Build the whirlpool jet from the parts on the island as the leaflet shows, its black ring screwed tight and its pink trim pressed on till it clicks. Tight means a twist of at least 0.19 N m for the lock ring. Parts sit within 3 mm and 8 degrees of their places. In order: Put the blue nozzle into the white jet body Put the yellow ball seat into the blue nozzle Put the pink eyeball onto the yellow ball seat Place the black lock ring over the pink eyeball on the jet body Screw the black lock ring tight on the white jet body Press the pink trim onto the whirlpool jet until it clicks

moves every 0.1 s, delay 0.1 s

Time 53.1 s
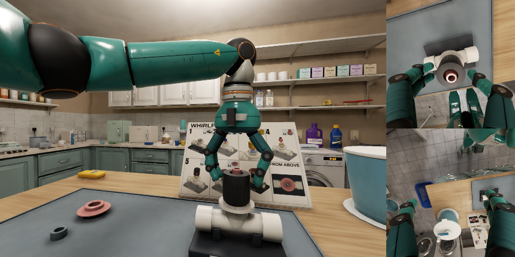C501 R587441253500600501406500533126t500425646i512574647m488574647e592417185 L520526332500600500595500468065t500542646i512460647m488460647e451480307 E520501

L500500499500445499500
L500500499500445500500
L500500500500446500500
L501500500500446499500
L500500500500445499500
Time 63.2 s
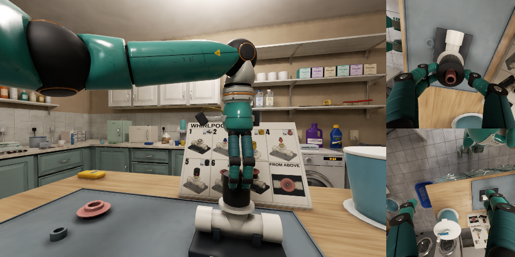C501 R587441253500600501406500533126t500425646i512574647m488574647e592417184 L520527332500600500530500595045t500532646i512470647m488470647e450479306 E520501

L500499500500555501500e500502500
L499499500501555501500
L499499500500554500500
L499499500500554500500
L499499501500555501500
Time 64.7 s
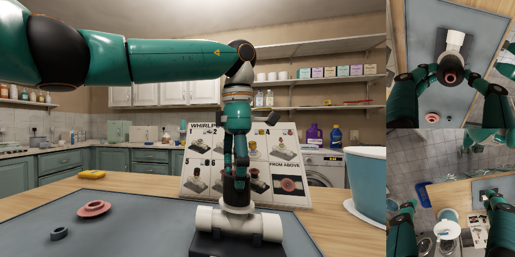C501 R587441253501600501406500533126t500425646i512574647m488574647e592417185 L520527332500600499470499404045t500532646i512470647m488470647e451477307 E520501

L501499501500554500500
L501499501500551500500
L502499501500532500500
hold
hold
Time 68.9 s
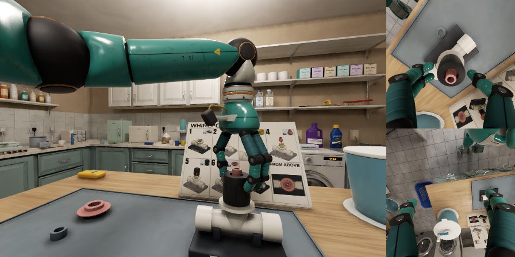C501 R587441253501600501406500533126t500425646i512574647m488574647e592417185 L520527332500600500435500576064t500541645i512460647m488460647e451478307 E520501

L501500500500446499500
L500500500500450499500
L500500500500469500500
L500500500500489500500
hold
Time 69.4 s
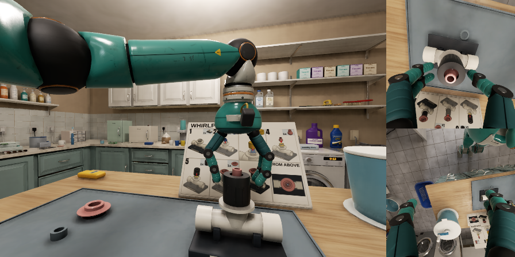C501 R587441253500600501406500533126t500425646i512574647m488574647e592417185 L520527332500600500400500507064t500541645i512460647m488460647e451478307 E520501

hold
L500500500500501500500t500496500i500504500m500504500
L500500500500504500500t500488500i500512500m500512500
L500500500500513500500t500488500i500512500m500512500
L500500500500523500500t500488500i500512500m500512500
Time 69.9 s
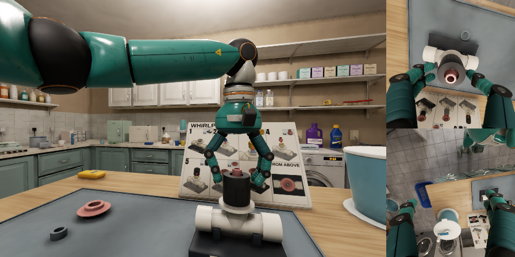C501 R587441253500600501406500533126t500425646i512574647m488574647e592417185 L520527332500600500401500512052t500535646i512466647m488466647e451478307 E520501

L501500500500537500500t500498499i500500499m500500499
L501500500500549501500t500493498i500503499m500503499
L500500500500553501500t500486496i500507498m500508498
L500500500500553500500t500483495i500510497m500510497
L501500499500554500500t500482495i500513497m500513497
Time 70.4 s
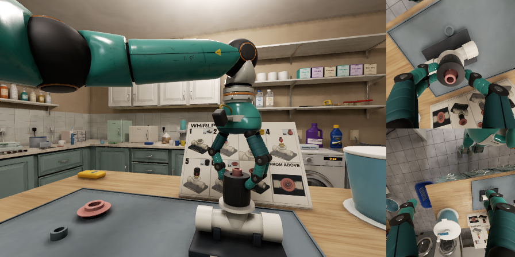C501 R587441253500600501406500533126t500425646i512574647m488574647e592417185 L520527332500600500440500580045t500532645i512470647m488470647e450477307 E520501

L500499499500554501500
L500499499500554501500
L500499499500553501500
L500499500500553500500
L500499500500554500500
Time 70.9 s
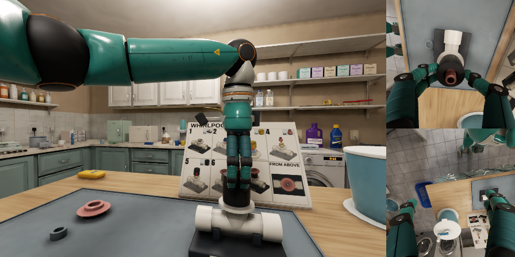C501 R587441253500600501406500533126t500425646i512574647m488574647e592417185 L520527332500600500538500593044t500532645i512470646m488471646e450477307 E520501

L500499500501554501500
L500499500501554501500
L499499500500554500500
L499499501500553500500
L500499501500554501500
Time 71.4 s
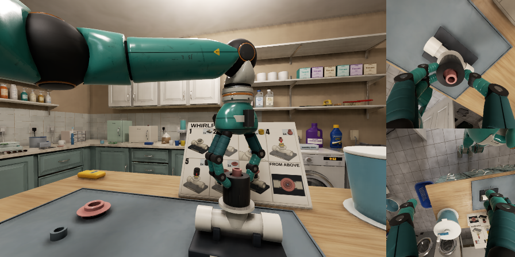C501 R587441253500600501406500533126t500425646i512574647m488574647e592417185 L520528332501600500599500516044t500532645i512470646m488470646e450476307 E520501

L500499501500554501500
L500499501500554501500
L500499501500553500500
L500499501500554500500
L500499502501552500500
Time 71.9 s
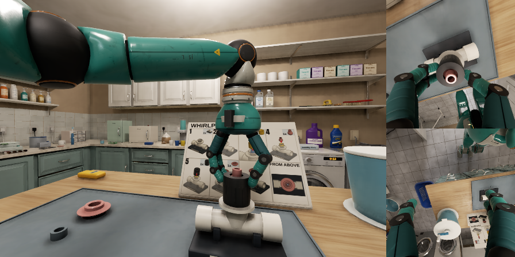C501 R587441253500600501406500533126t500425646i512574647m488574647e592417185 L520528332500600499564499424044t500532645i512470646m488470646e450476307 E520501

L500499502501545501500
L500499501500536501500
L501499501500525500500
L501499502500515500500
L500499501501508500500
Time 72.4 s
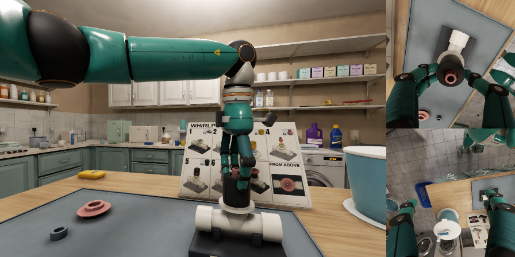C501 R587441253500600501406500533126t500425646i512574647m488574647e592417185 L520528332500600499501499400044t500532645i512471646m488471646e451476307 E520501

hold
hold
L501499501500499500500
hold
hold
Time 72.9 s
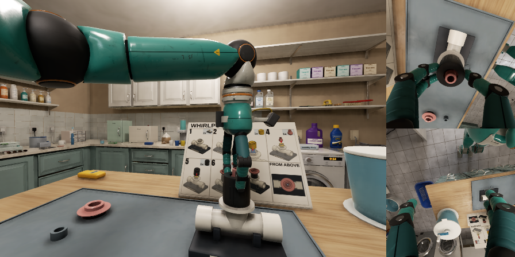C501 R587441253501600501406500533126t500425646i512574647m488574647e592417185 L520528332500600500497499400044t500532645i512471646m488471646e451476307 E520501

L501499501500516500500
L501499501500530500500
L501499501501525500500
L501499501501514500500
L501499501500506500500
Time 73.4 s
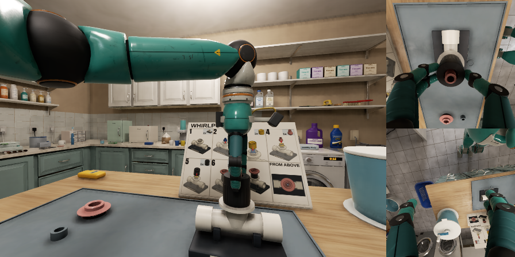C501 R587441253501600501406500533126t500425646i512574647m488574647e592417185 L520528332500600500465500406044t500532645i512471646m488471646e451476307 E520501

hold
hold
L501499501501503499500
L501499501501506500500
L501499501500508500500
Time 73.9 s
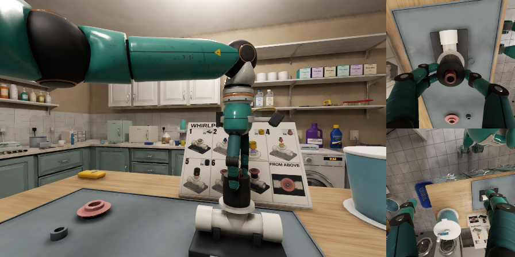C501 R587441253501600501406500533126t500425646i512574647m488574647e592417185 L520528332500600500460500408044t500532645i512471646m488471646e451476307 E520501

L501499501500509500500
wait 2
L501498501t500486497i500509498m500509498
Lt500495499i500503499m500503499
Lt500501500i500499500m500499500
Lt500502500i500498500m500498500
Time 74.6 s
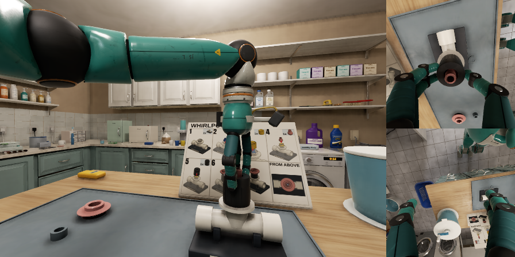C501 R587441253501600501406500533126t500425646i512574647m488574647e592417185 L520528332499600500452499412046t500534645i512470646m488471646e451476307 E520501

Lt500502500i500496500m500496500
L500498500500497500500t500503500i500495500m500495500
L500498500500478500500t500509500i500490500m500490500
L500497500500461500500e501503500
L500492500500470500500t500504500
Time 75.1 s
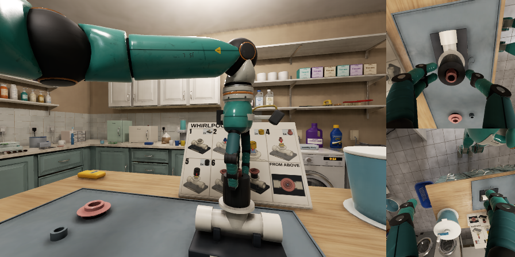C501 R587441253500600501406500533126t500425646i512574647m488574647e592417185 L520527333500600500473500404061t500541646i512463646m488463647e451476307 E520501

L498487500500489499500m500497500
L489481502502497497500
L477480505503496494500
L464491509504495490500
L453504512505493488500
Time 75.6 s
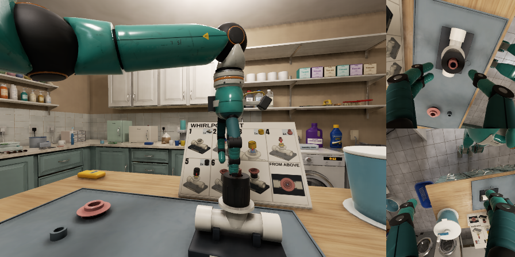C501 R587441253500600501406500533126t500425646i512574647m488574647e592417185 L513518334507600504495504400067t500543645i512459646m488459647e436474308 E520501

L450512513506492487500
L452513512507492486500
L453514510507492486500
L455514510506491486500
L456514511506491486500
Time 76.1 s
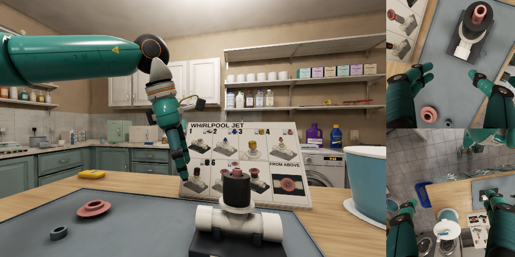C501 R587441253500600501406500533126t500425646i512574647m488574647e592417185 L487525341530594519513515402067t500543645i512459646m488459647e399481299 E520501

L457514511507492486500
L458514510507492486500
L457514510507492486500
L456515510507491485500
L456515510507491485500
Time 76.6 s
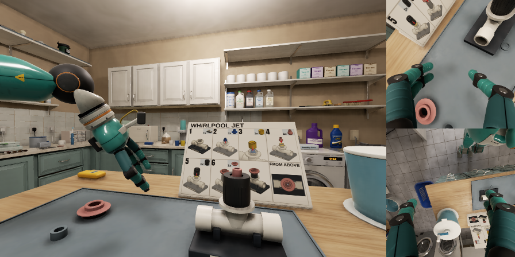C501 R587441253500600501406500533126t500425646i512574647m488574647e592417185 L464532347549579537535521409067t500543645i512459646m488459647e373480279 E520501

L456516510507492486500
L455516511506492486500
L459516512506493488500
L464515512505494490500
L471516513504495491500
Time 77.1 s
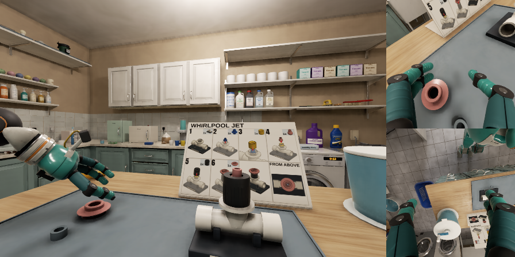C501 R587441253500600501406500533126t500425646i512574647m488574647e592417185 L441541353560560553553520418067t500543645i512459646m488459647e364478266 E520501

L476518514504495493500
L484516513503497495500
L492512510
L498508506500499499500
L501503503
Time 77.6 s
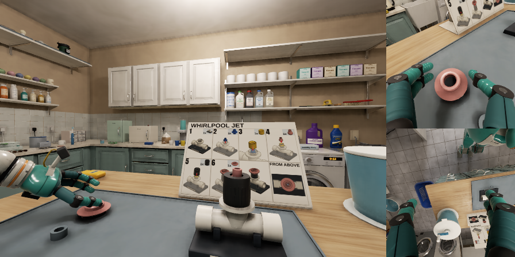C501 R587441253500600501406500533126t500425646i512574647m488574647e592417185 L431548360562551559560518422067t500543645i512459646m488459647e363493263 E520501

hold
hold
hold
L499502500t500495500i500505500m500505500
L498505500
L498509500t500495500i500505500m500505500
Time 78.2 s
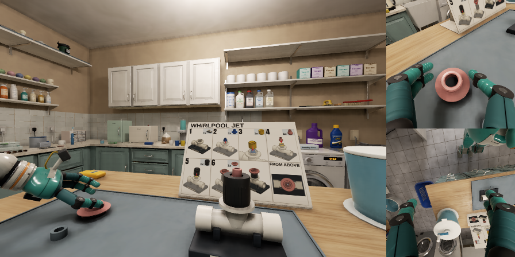C501 R587441253500600501406500533126t500425646i512574647m488574647e592417185 L431549360562551560560518422063t500541646i512461646m488461647e363494263 E520501

L500511500t500499500i500501500m500501500
L500509500t500494499i500505499m500505499
L500506501t500497500i500502500m500502500
Lt500494500i500505500m500505500
Lt500488498i500508499m500509499
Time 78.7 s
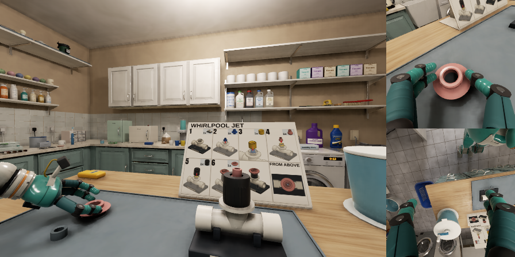C501 R587441253500600501406500533126t500425646i512574647m488574647e592417185 L431553361562551560560518422053t500536645i512466646m488466646e363498263 E520501

Lt500493499i500505500m500505500
Li500503500m500504500
Lt500497500i500502500m500504500
Lt500493499i500504499m500507499
Lt500491498i500506499m500509498
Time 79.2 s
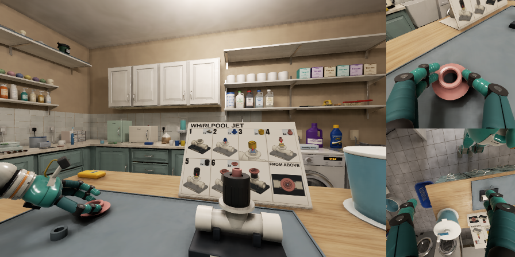C501 R587441253500600501406500533126t500425646i512574647m488574647e592417185 L431553361562551560561518422042t500530645i512473646m488469647e363498263 E520501

hold
Lt500490498i500505499m500511498
hold
Li500503500
L499500500t500490498m500512498
L499495500
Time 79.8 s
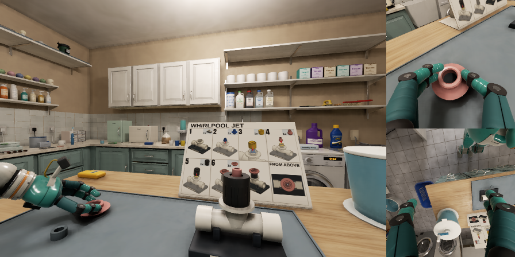C501 R587441253500600501406500533126t500425646i512574647m488574647e592417185 L431553360562551560560517422036t500528645i512480645m488469647e363497263 E520501

L500487500
L505475499t500495499i500499500m500511498
L511468497500501500500t500498500i500496501m500509499
L523468493500503500500
L534471490500504500500
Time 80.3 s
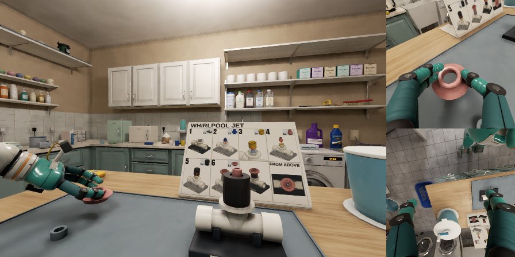C501 R587441252501600501406500533126t500425646i512574647m488574647e592417185 L436540359563551559559518421038t500529645i512478646m488470647e363485265 E520501

L539476488499504500500t500495499
L542480486499504500500
L544483485500504500500
L545483486500504500500
L546484486500505500500
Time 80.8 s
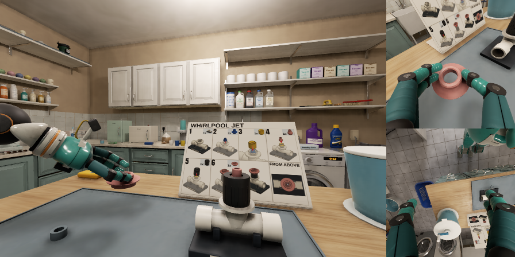C501 R587441253501600501406500533126t500425646i512574647m488574647e592417185 L459529351567552553553518417039t500529645i512477646m488470647e368476272 E520501

L545484486500505500500
L545484486499505499500
L545483486499505499500
L545483485500505500500
L545483485500505500500
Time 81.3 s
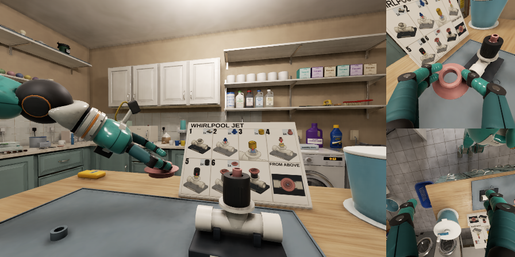C501 R587441253501600501406500533126t500425646i512574647m488574647e592417185 L485520343572552546544517412039t500529645i512477646m488470647e376484283 E520501

L545484485500504500500
L545484486500504500500
L544487486500504500500
L542490487500503500500
L536495489500502500500
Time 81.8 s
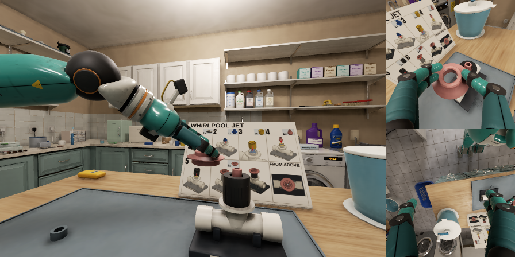C501 R587441253501600501406500533126t500425646i512574647m488574647e592417185 L509512335575552541537517409039t500529645i512477646m488470647e393491296 E520501

L529500490500502500500
L519504493
L512505496
L506503498
hold
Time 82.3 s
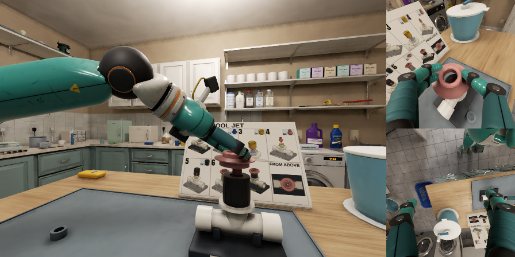C501 R587441253501600501406500533126t500425646i512574647m488574647e592417185 L519514332576552539536517408039t500529645i512477646m488470647e402495300 E520501

hold
L500503499500500499500
L500505498499500498500
L500507499
L500507500
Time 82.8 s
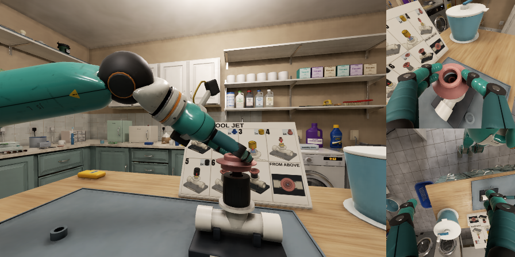C501 R587441253500600501406500533126t500425646i512574647m488574647e592417185 L519515331577551539536516408039t500529645i512477646m488470647e402497299 E520501

L501507500
L501505500
L500503500
hold
hold
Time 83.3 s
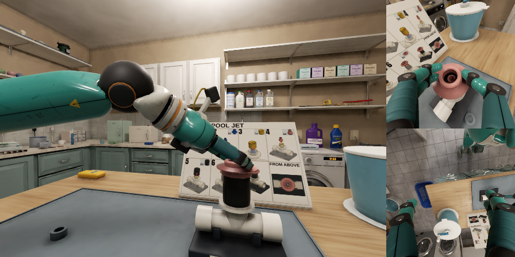C501 R587441253500600501406500533126t500425646i512574647m488574647e592417185 L519518331577551539536516408039t500529645i512477646m488470647e402499299 E520501

hold
L500501499
L500502499
L500503499
L500504500
L500505500
L500505500
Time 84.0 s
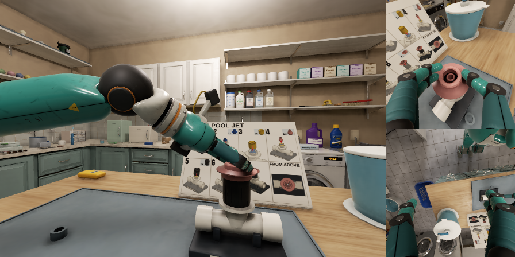C501 R587441253500600501406500533126t500425646i512574647m488574647e592417185 L519520331577551539536516408039t500529645i512477646m488470647e402500298 E520501

L500504500
L500503500
L500503500
L500503500
L500503500
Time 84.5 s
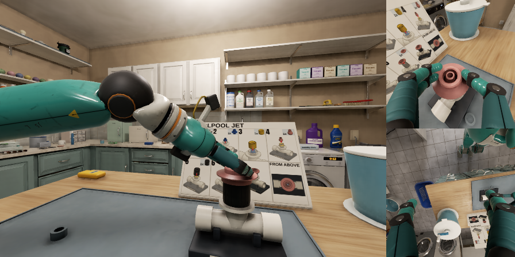C501 R587441253501600501406500533126t500425646i512574647m488574647e592417185 L520521331577551539536516408038t500529645i512477646m488470647e402501298 E520501

L500504500i500501500
Lt500493499m500509498
Lt500493498i500502499
Lt500492498i500503499m500511497
Lt500491497i500503499m500513497
Lt500490498i500503500m500514497
L499502501i500502500
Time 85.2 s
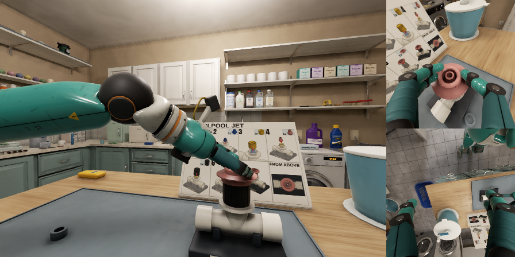C501 R587441253500600501406500533126t500425646i512574647m488574647e592417185 L520522331577551539536516408036t500527645i512480645m488469647e402501298 E520501

L499500501i500502500e499495500
L499499501m500515497
L499498501500500500500
Lt500493498i500499500m500512497
L500498500t500495499i500496501m500510498
L500498500t500494499i500497501
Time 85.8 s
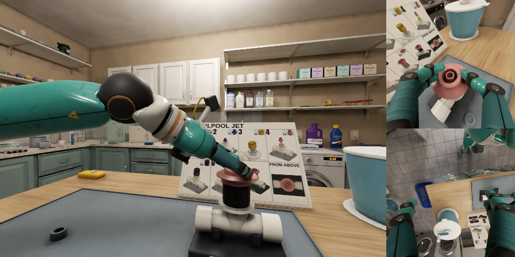C501 R587441253500600501406500533126t500425646i512574647m488574647e592417185 L519522331577551539536515408035t500528646i512481645m488470647e401500298 E520501

Lt500492498i500499500m500511498
Lt500494499i500501500m500508499
L500498500t500498500m500503500
Lt500501500i500499500m500499500
Lt500502500i500497500m500498500
Lt500504500i500496500m500496500
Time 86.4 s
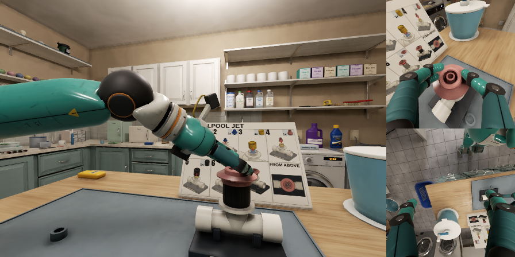C501 R587441252501600501406500533126t500425646i512574647m488574647e592417185 L520521331577551539536516408038t500529646i512479645m488469647e401500298 E520501

L500501500t500505500i500494500m500495500
L499499500t500510500i500485501m500490500
L497494498i500486501m500494499
L494489496i500489501
L488481494
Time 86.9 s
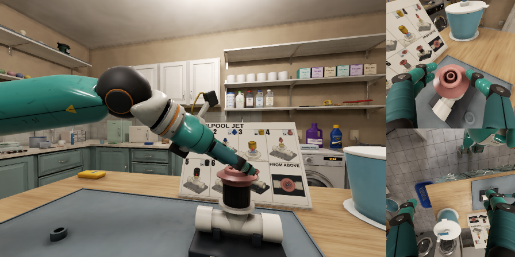C501 R587441253500600501406500533126t500425646i512574647m488574647e592417185 L518518330577551539536516408060t500539646i512464646m488461647e400498298 E520501

L481475491
L474471487
L470470485i500499500
L472473485
L478479488
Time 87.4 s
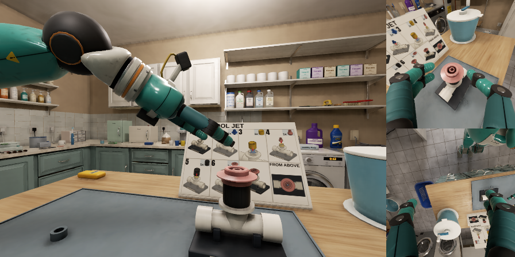C501 R587441253500600501406500533126t500425646i512574647m488574647e592417185 L504503323577551539536516408062t500540646i512462647m488461646e387485292 E520501

L485486492
L490492496
L495496498
hold
hold
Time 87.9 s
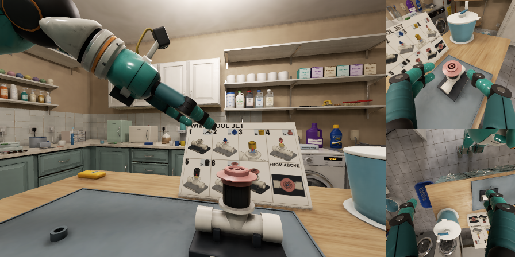C501 R587441253500600501406500533126t500425646i512574647m488574647e592417185 L499499321577551539536516408062t500540646i512462647m488461646e382480288 E520501

hold
hold
hold
hold
hold
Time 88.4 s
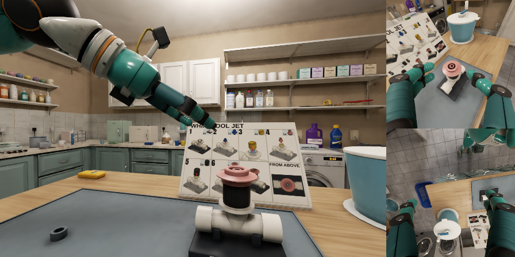C501 R587441253501600501406500533126t500425646i512574647m488574647e592417185 L499499321577551539536516408062t500540646i512462647m488461646e382480288 E520501

hold
hold
